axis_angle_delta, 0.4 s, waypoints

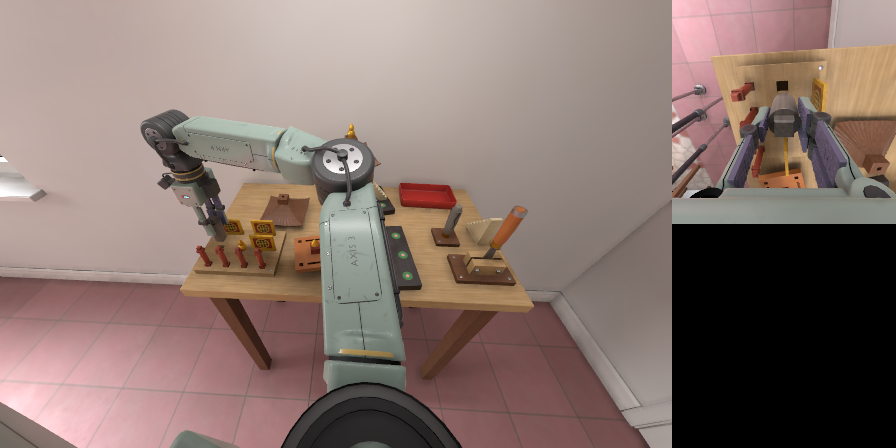R 564 485 115, 0 0 -100, 98 22 0, 34. Base. Camera 234 28 548, 69 24 -68, 33 -94 0

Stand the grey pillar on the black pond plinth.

position: 3.3 -9.4 5.0; rotation: -0.02 0.00 -1.00 17.7; gripper: 2.6
base: 0.0 0.0 0.0
